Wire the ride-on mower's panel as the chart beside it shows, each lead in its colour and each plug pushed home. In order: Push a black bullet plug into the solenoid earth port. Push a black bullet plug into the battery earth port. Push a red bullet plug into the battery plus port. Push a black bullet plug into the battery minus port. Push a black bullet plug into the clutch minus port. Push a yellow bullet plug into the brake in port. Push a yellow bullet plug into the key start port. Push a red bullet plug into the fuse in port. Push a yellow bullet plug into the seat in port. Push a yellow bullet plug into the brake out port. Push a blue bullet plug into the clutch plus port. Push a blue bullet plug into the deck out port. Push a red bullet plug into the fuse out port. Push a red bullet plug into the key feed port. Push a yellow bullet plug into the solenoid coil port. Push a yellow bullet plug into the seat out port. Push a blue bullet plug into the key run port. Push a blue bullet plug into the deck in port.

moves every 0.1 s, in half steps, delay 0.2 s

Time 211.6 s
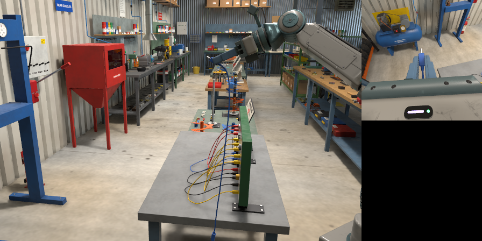C516 R525523487414542530533499595012e629550422

B515500492
B522500489
B528500486
B534499483
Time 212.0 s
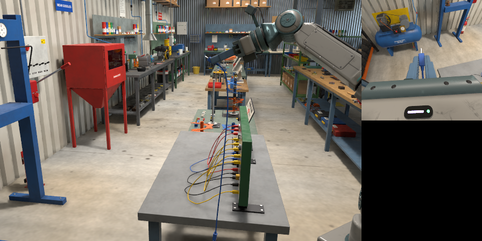C516 R522523487415542531534499594012e623550420

B539499480
R499500502 B545499478
B550499477
B555499474
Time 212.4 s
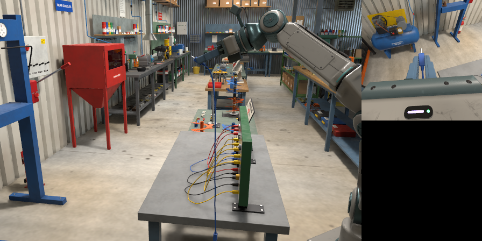C516 R510523488416542536539499592012e606550415

B559498472
B562498469
B565498468
B569498468
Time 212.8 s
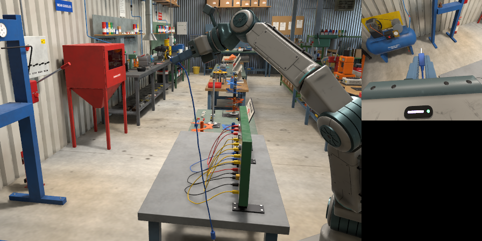C516 R490523490420542543546499589012e579550409

R500500500500502500500 B571498466
B573497464
B574497464
B575497465
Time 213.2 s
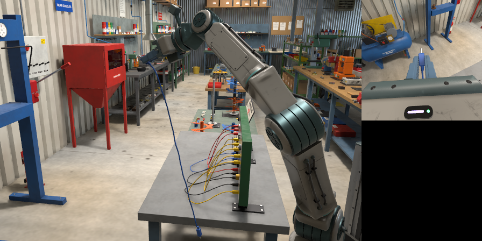C516 R463523495425542552557499582012e546550404

B574498466
B574497465
B573497464
B572497465
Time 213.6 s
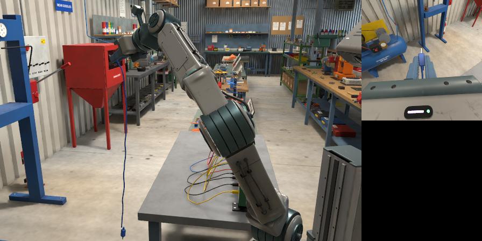C516 R439523502431542560565499576012e511550404

R499500502 B570498468
B567498469
B564498469
B560498470
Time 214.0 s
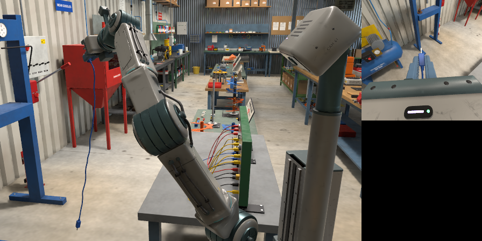C516 R418523511437542566572499570012e478550406

B556498473
B552499476
B547499479
B541499481
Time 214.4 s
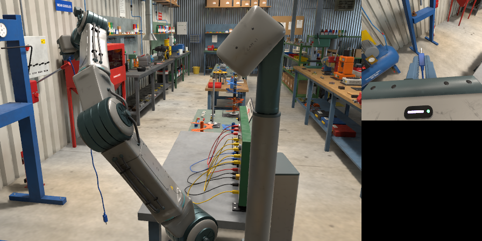C516 R398523522444542571578499562012e452550411

B536499482
R503498500 B530499486
B524499489
B518499492
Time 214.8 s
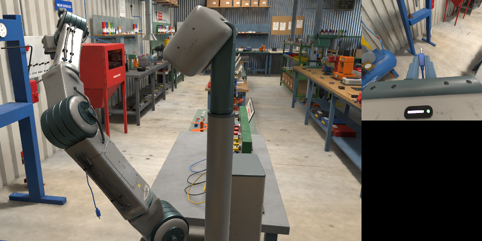C516 R387523529448542574582499558012e435550416

B512500495
B506500497
hold
hold
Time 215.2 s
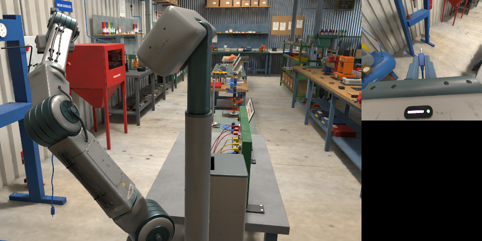C516 R383523531449542575582499557012e429550417

R500500500
hold
hold
hold
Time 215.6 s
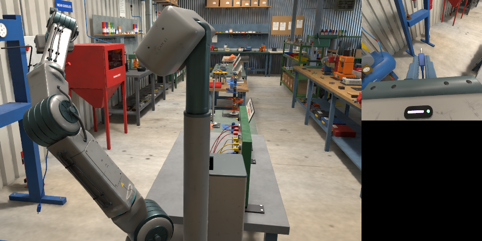C516 R383523531449542575582499557012e429550417

hold
hold
hold
hold
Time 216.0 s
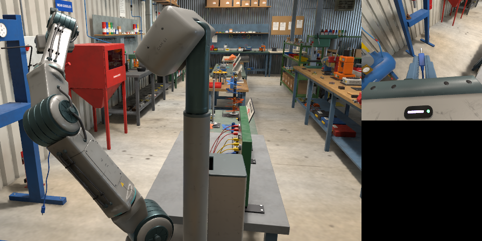C516 R384523531449542575582499557012e429550417

B501500499
B507500493
B517500483
B528499472
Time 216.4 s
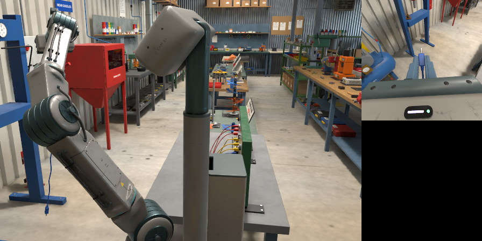C516 R384523531449542575583499556012e428550418

R495502504 B538499462
B547498454
B554498446
R499502502 B560497439
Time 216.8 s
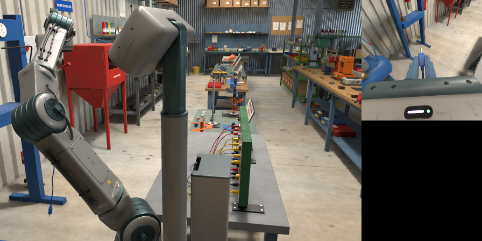C516 R380523546458541581589499546012e411550427

R500502503 B565496434
B568496430
B568496430
B567496431
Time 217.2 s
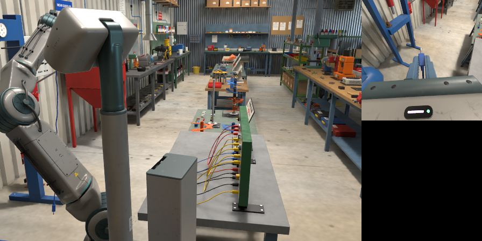C516 R377523571475542587596499528012e385550449

B564496433
B560496438
B554497445
B547498454
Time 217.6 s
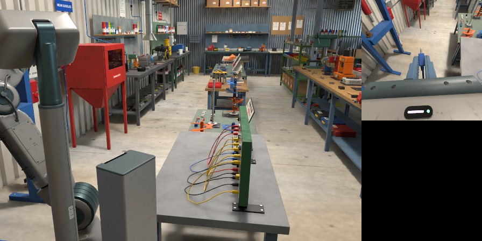C516 R380523597493542591600499509012e363550475

B538498463
B528499471
R502498497 B518499482
R501498496 B508499493
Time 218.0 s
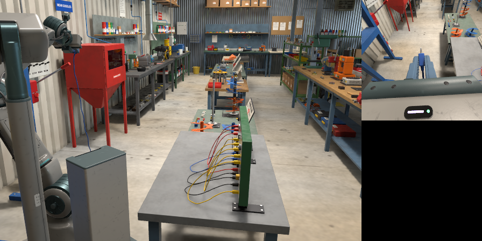C516 R383523611503542591600499497012e352550493

R498498496 B506499493
B514499484
B526499471
R498504509 B536498461
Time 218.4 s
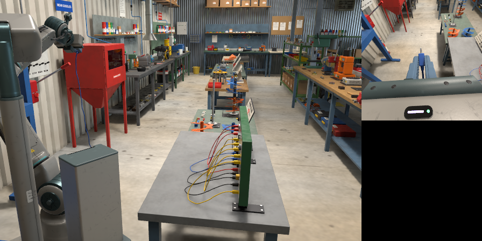C516 R385523615506541591600499493012e349550498

B545498454
B553497446
B560496440
B565496434
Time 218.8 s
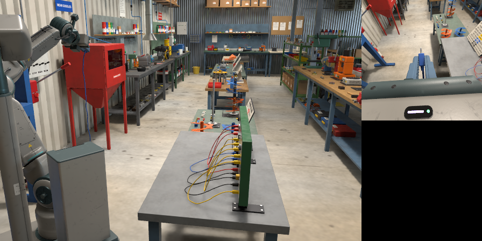C516 R392523629517541589598499482012e342550520

R502500501 B567496432
R503500500 B568495430
B567495428
B564495432
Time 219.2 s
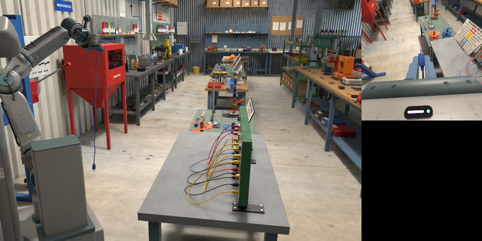C516 R407523653537542583592499460012e335550555

B560496438
B554497445
B547497453
B538498461
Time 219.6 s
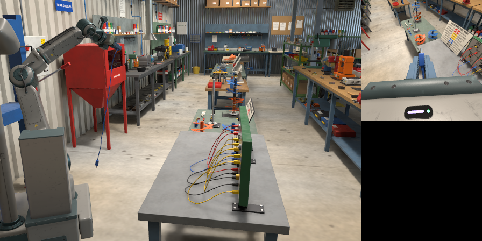C516 R426523671552542574582499443012e335550588

R500498497 B528499473
B517499486
R495498496 B508499495
B506499494
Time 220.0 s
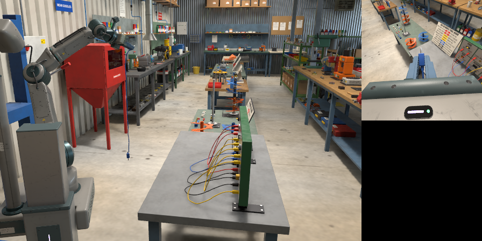C516 R436523678559542569577499436012e338550604

B514499485
B525499473
R504502508 B536498465
B545498459
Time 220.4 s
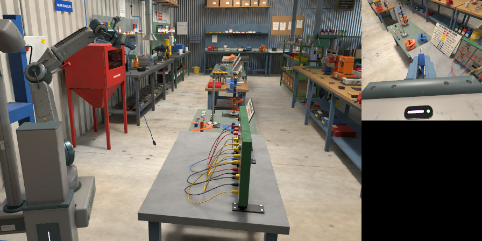C516 R439523678562541567574499433012e339550611

R503500500 B553498451
B559497445
B564497438
B567496435
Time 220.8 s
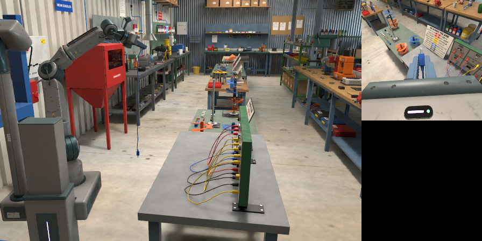C516 R456523688570541558564499423012e348550637

R503500500 B568496433
B568496433
B565496436
B561497440
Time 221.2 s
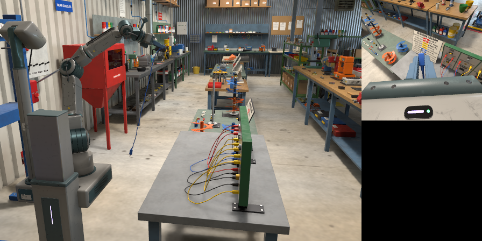C516 R481523697581542542547499412012e365550669

B555497445
B548498453
R498500499 B539498461
B530499472
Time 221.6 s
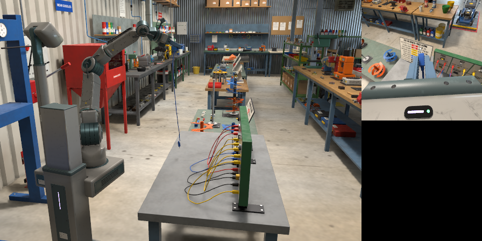C516 R504523700587542527530499405012e384550692

R497498498 B520499482
R497498500 B509500494
hold
hold
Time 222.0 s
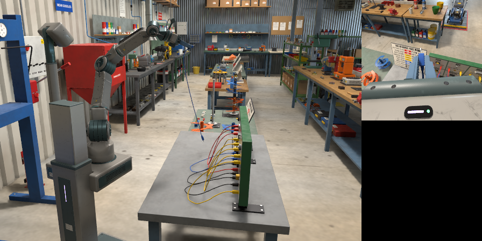C516 R515523701589542520523499403012e392550700

hold
hold
hold
hold
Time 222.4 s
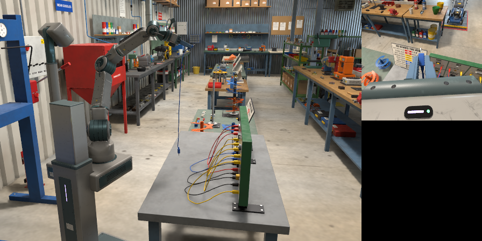C516 R514523702589542521523499403012e391550700

hold
hold
hold
hold
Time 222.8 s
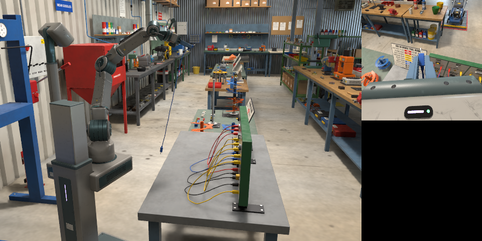C516 R514523701589542520523499403012e392550700

hold
hold
Re496494492
Re485484476
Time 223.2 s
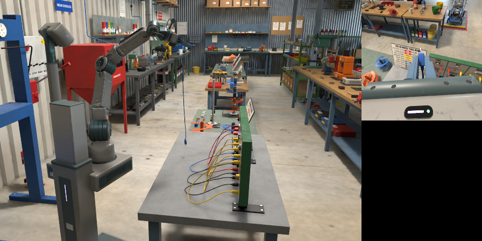C516 R514523701589542520523499403012e392550700

Re479478461
Re481476455
Re484476455
Re485478456
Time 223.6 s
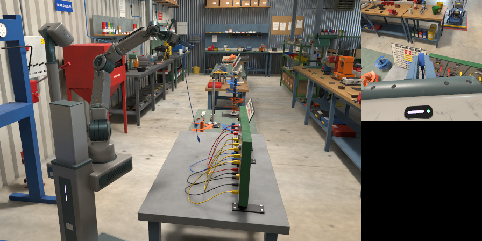C516 R514523701589542520523499403012e388546693

Re488480456
Re491482456
R500500500e494482455
Re495484456
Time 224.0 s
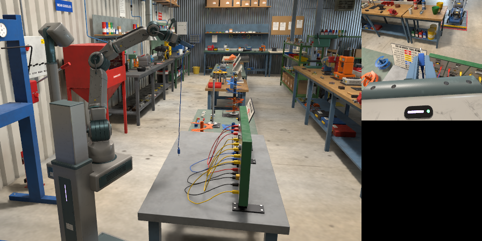C516 R514523701589541520523499403012e386542684

Re497486458
Re500486457
Re501488458
Re505490461
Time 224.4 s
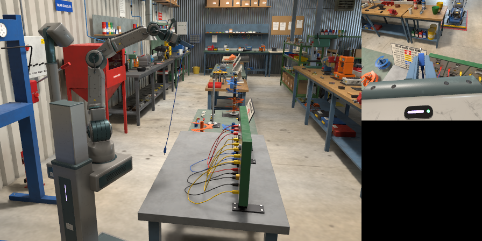C516 R514523701589541520523499403012e385538674

Re506490462
Re507492465
Re508492466
Re507494468
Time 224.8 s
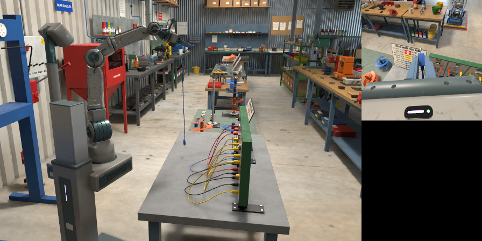C516 R514523701589541521523499403012e386536666

Re507494470
R500502500e508496473
Re509496474
hold
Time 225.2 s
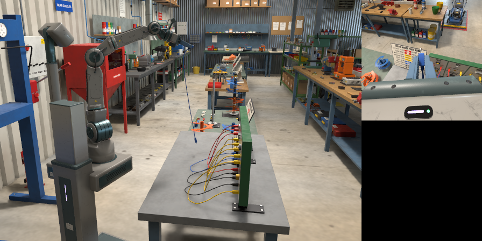C516 R514523701589541521523499403012e388535660

Re509498482
hold
Re509498484
hold
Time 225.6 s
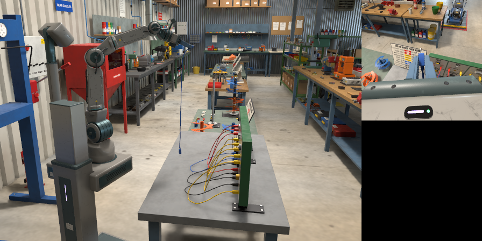C516 R514523701589541521523499403012e389535656

Re508498486
hold
R500502503
R504500511500498500500e514500491
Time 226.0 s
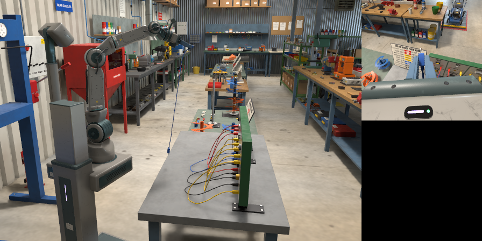C516 R514523701589541521523499403012e390535653

R509498527500494500500
R518500552500488500500
R528500572500482497500
R532500590501478496500
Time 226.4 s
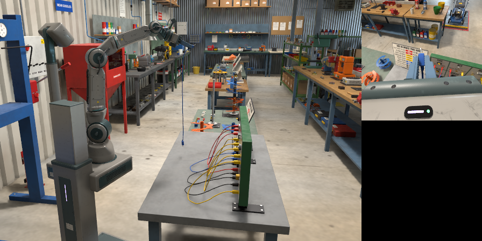C516 R516523705588541523526499403012e395535652

R534502591502478497500
R533504588501478498500
R531508581501480498500
R528514572501480498500
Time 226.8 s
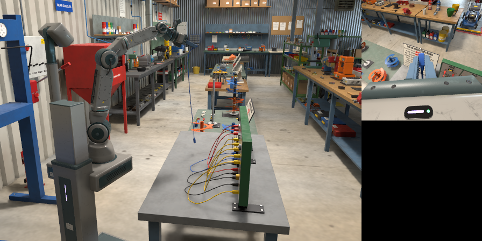C516 R522523723584540537540499409012e411537656

R526520565501482498500
R525532544500486500500
R519548522499492502500
R511548496498498503500
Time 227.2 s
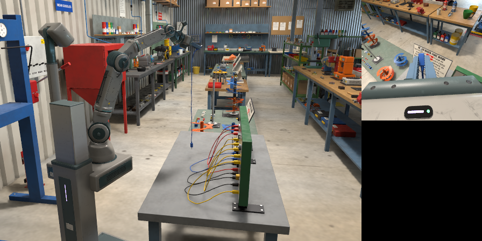C516 R529527738579539548552499415012e421541659

R501542478498502503500
R499542469498504503500
R496542462499506504500
R497546458498508506500
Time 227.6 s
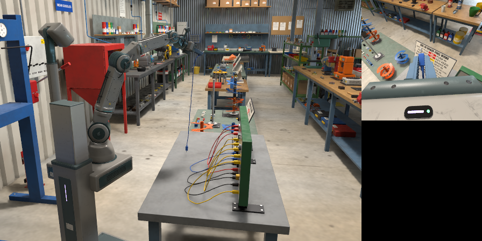C516 R531538736577542548553499415012e419539657

R497552455496508505500
R496560449495508506500
R496568442497510508500
R496576436497510508500
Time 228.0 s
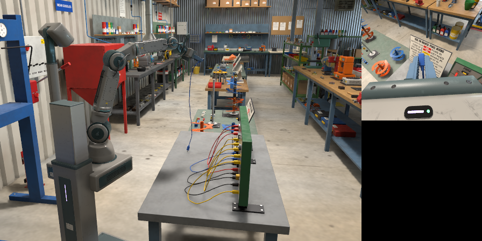C516 R530548728578545543549499413012e412537654

R496586429496512509500
R498592423496514509500
R499596422496514509500
R500600417494514511500
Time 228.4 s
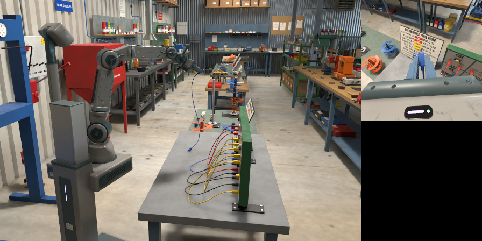C516 R529565713579550536541499409012e405536652

R502600418494516511500
R506598416496518512500
R509598416496518512500
R514598415496518515500
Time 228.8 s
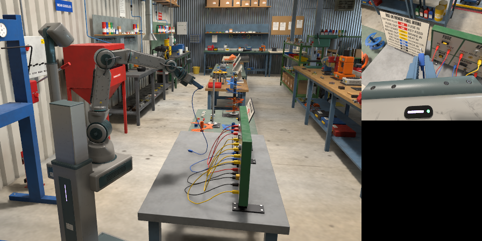C516 R530586696578557525531499405012e403536651

R519596416496518515500
R526594417496522515500e552510487
R533592417496524515500
R543586417498526519500
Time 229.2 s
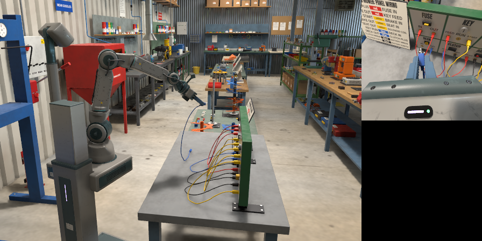C516 R533607678575565513518499402012e412537649

R554582423500528520500
R568576426500530520500
R579570432500532523500
R586560447501524518500
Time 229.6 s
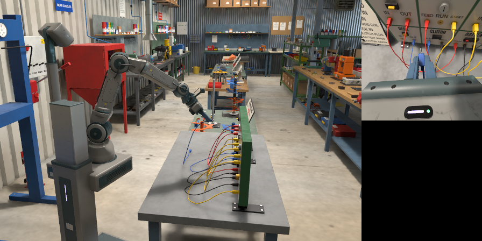C516 R543625661566575499498500400012e430543648

R587552465500512507500
R574534478500504500500
R556514490
R531500496
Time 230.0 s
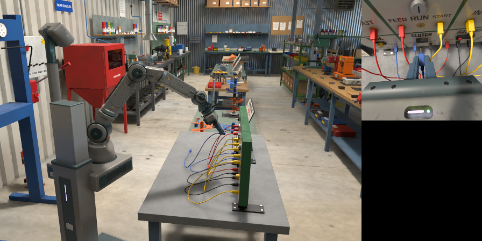C516 R563638651557582490484499401012e450555646

R511496498
hold
hold
hold
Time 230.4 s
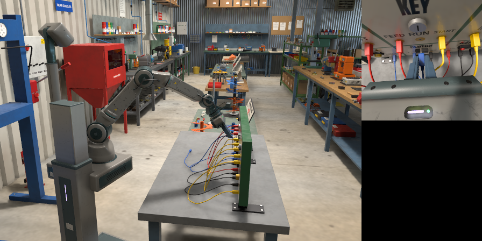C516 R567638650557581490484499401012e453558646

R506500502500500497500
R513500500
R516502499498500496500
R515502496499500494500
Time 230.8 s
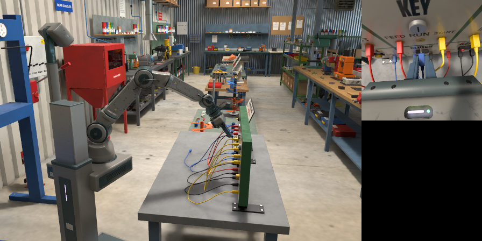C516 R569638650558581490484499401012e453558646

R514500498
R515500496
R517500498
R517500498
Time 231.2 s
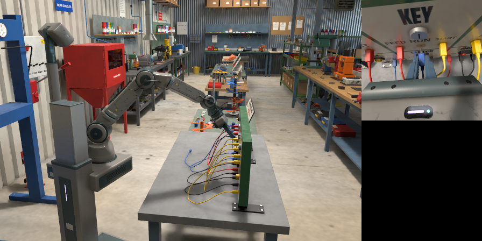C516 R572639649560579490484499401012e455560646

R520500497
R522500497
R521500499
R524500498e513514490
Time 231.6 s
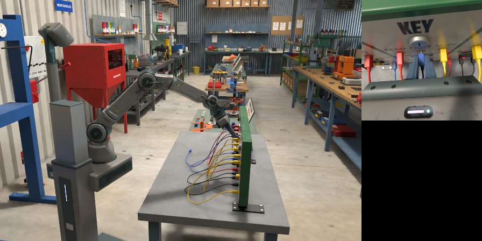C516 R574639649559580490484499401012e458562646

hold
hold
R507502500
R499502502
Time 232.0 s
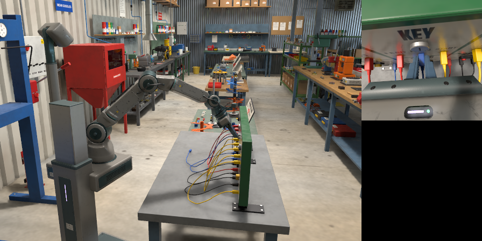C516 R575639649559580490484499401012e459564644

R496502502
hold
hold
R497500500499500502510
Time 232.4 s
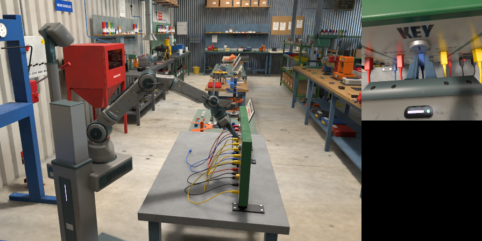C516 R575639649561579490484499401012e458563645

hold
hold
hold
hold
hold
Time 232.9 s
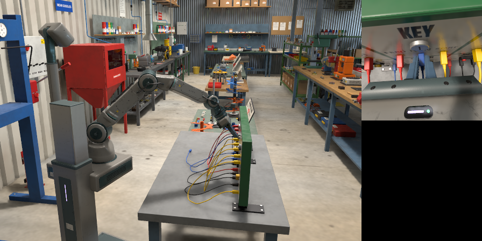C516 R575639649560579489484499401012e458563645

R496496502
R482484504
R464470511500498500500
R442460534502486501500
